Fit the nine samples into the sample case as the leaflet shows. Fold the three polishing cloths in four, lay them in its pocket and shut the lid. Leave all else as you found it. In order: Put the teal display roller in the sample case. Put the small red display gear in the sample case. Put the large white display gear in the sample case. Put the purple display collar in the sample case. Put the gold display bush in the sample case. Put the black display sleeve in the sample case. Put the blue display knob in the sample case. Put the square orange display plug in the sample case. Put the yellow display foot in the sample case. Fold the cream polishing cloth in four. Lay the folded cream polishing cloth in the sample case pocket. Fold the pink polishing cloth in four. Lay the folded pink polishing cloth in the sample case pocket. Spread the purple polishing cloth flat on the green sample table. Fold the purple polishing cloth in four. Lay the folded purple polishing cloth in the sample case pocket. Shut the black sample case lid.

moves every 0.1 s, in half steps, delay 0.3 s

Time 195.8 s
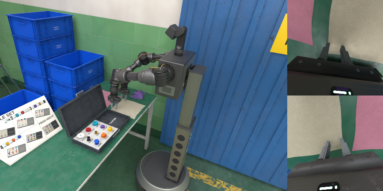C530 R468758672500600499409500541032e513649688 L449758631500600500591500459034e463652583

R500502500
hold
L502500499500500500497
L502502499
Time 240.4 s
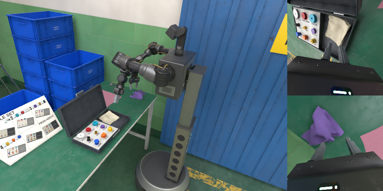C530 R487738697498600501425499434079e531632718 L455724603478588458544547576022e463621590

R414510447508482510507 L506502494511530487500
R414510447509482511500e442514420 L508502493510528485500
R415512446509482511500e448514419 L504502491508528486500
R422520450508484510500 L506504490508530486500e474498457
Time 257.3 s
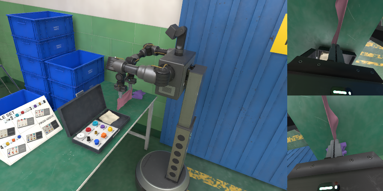C530 R483725669500600499410500544002e522631708 L463725629500600500590500456002e454625577

hold
hold
hold
hold
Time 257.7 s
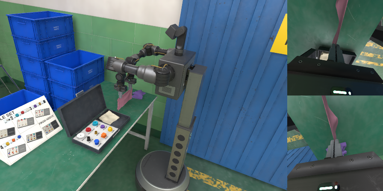C530 R483725670500600499410501544002e522631708 L463725629500600500590500456002e454625577

hold
hold
hold
hold
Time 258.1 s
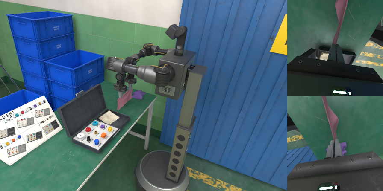C530 R483725670500600499410501544002e522631708 L463725629500600500590500456002e454625577

R505516497503500501500 L505516497
R512534493 L510532494
R522542490504500507500 L521540488501500506500
R529534486506500510500 L528534484504500511500
R535532485507500512500 L536534482508502514500
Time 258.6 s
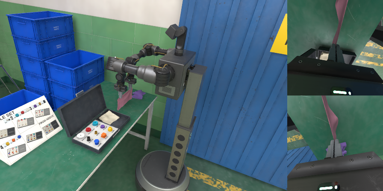C530 R484727669500600500410500544002e522633708 L464727629500600500590500456002e454628577

R536532482507500512500 L536532482508500514500
R536534482506500515500 L533532482507500512500
R534534483506500515500 L533534482505500513500
R534534483508500514500 L534534483505500513500
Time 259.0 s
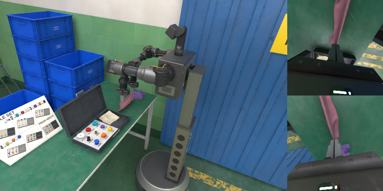C530 R489735666493600504411492544002e524639709 L470735626493600504589508455002e454633577

R532534484507500512500 L534534483506500515500
R534532483508500514500e499534487 L534532483508500514500
R534532483508500514500e498534485 L534532483508500514500
R536534482508500514500e497536483 L534534483505500513500
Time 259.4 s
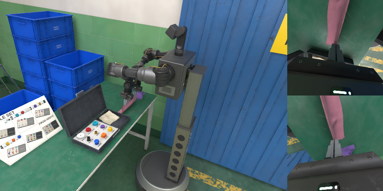C530 R496742663484598508412481544002e525646708 L476742623484598508588518456002e457639579

R534534483507500512500 L534534483505500513500
R534534483507500512500 L533534482506500515500e527552515
R535534485507500512500 L533534482506500515500e527562508
R536534482508500514500 L535534481508500514500
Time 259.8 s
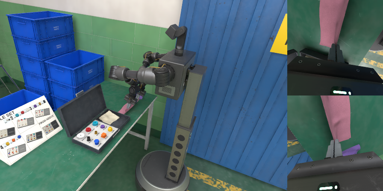C530 R503748659474596513414471543002e525654705 L483748619475596512586528457002e461646582

R532532484508500514500 L532530484507500512500
R520520491 L522520490505500509500
R508508498
hold
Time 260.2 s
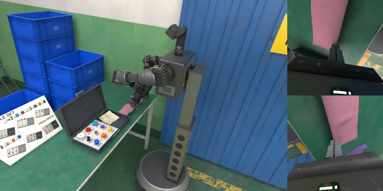C530 R510755656466592517417462541002e525663699 L490755616466592517583538459002e467658584

hold
hold
hold
hold
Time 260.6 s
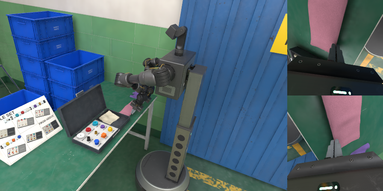C530 R512757655464591519418459540002e526665698 L492757615464591518582541459002e468659585

hold
R502498499
hold
R500500500
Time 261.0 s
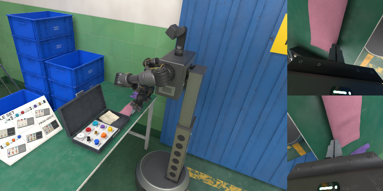C530 R512757655464591519418459540002e526665698 L492757615464591518582541459002e468659585

hold
hold
hold
R503496498500500500510 L503498496498500501510
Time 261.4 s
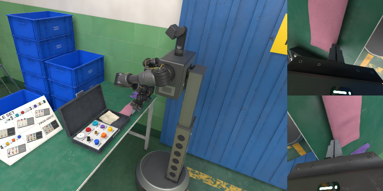C530 R512757655464591519418459540002e526665698 L492757615464591518582541459002e468659585

R505494497500500500522 L504496495500500500522
R508492498 L509492495500500500500
R509490495 L510490497
R510482494e476486477 L511482496
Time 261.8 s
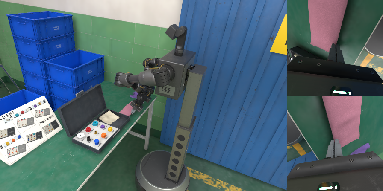C530 R512756655464591519418459540008e525665697 L492757615464591518582541459016e468659586

R512472493500500500504e460468465 L511472496500500500504
R509462495e449452457 L510460497e506466527
R503454496500500500505e449442457 L505454497500500500505e508446535
R491446505e451422465 L490446503e497436527
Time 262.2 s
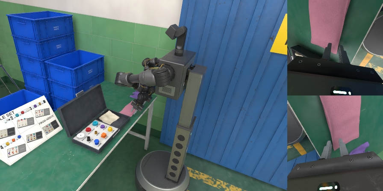C530 R515753654463591518418459541028e521662694 L494753614464591518582541459028e469658587

R479446512e458410478 L478444510e489432513
R481464511e477436488 L480464509e491452505
L491486505
R500498500
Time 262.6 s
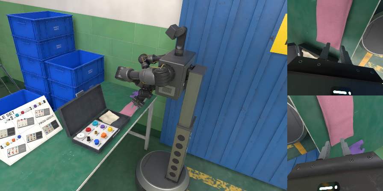C530 R513743655463591518418459540033e512648687 L493743614463591518582541459033e468646592

hold
hold
R501496522500494491503 L497502506501486493503
R500494546497486483506 L491502512501472486500
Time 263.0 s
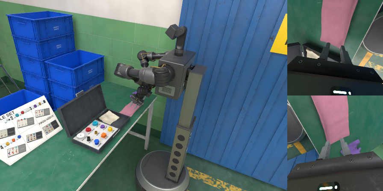C530 R512741655463591518418459541033e511644687 L492741615464591518582541459033e468643593

R500492562495480478500e590478642 L487504518503464480500
R503492563493480479503e595484626 L489504522502464478500
R502488561493480479500e586480597 L490504519502464478500
R503486558495480478503e569470574 L490502515503464480504
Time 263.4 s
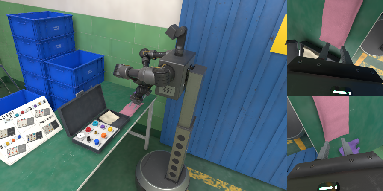C530 R512740662471595515412468534039e520641704 L490741617469594514590534473036e465643589

R499488556496478480500e556468556 L490502515503464480500
R494488556496478481503 L491502517503464480500
R488484557497476486500 L493506520502462483500
R484480554496474489503 L498510522500462488500
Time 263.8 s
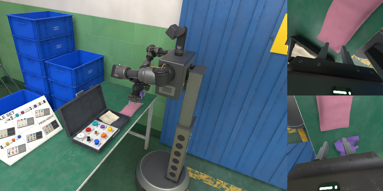C530 R513738674484598508404482522045e534636720 L488742621479598508598521497040e461643584

R481480552496474489500 L502510524499460489500
R480480550497474490503 L501508522499462489500
R480480550499474489500 L499510523500462491500
R480480550497474490500 L498510522500460491500
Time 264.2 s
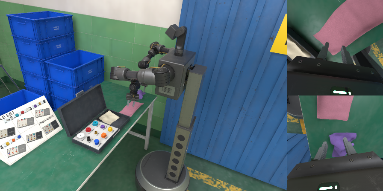C530 R509734685492600503400492505051e541629726 L488744625488599504597511524040e461646583

R485484538498480492500 L499510523500460491500
R490490528499486494500 L499510523499460489500
R495494512 L502510524499462489500
L502510524500462491500
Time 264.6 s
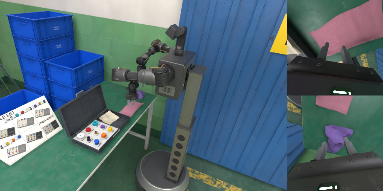C530 R506730695498600500401498489054e544625728 L487746630494600501587505549040e463649584

L504514523502464495500
L506518524502466499500
L509518525500468500500
L510520526500468500500
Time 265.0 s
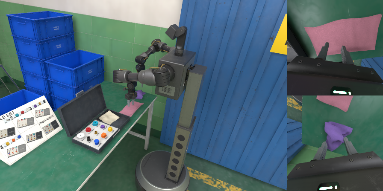C530 R505730696500600500401500485054e543624727 L488748635500600499571500570040e465653585

L509520525500468500500
L508522523501470502500
R500500500 L505524513501480502500
L501528506
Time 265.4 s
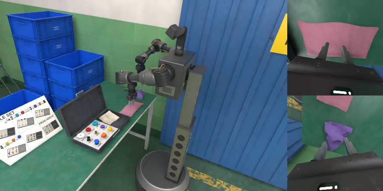C530 R505730696500600500401500486054e543624727 L490752640501600499553500585040e470657589

L500526500
L499520498
L499516498
L500514500
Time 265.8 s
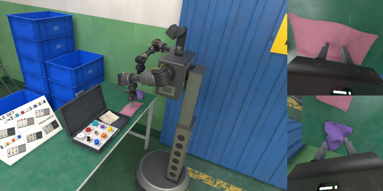C530 R505730697500600500401500486054e543624727 L490757642500600499545500589040e474661591

L500510500
hold
hold
hold
